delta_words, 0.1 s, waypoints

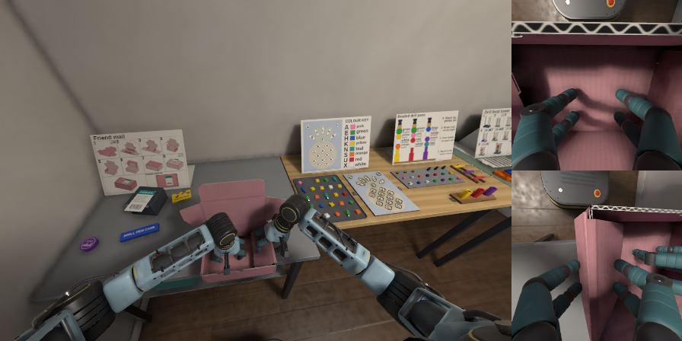R 39 614 293, -33 94 -4, -94 -33 -12, 45, tips 18 -30 130, 19 31 130, -19 31 130, -19 -29 130. L -96 645 278, -1 99 13, -99 0 -14, 51, tips 19 33 131, 19 -34 131, -19 -33 131, -19 34 131. Base. Camera 1445, 0 65 76, 100 0 0

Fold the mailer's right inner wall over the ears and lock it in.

R right 3 down 6 away 1 tipright 6 close 6t500503500i500494499m500494499r500505499 L down 12 tipaway 0 close 1t500496500i500497501m500500500r500501500 B500500500
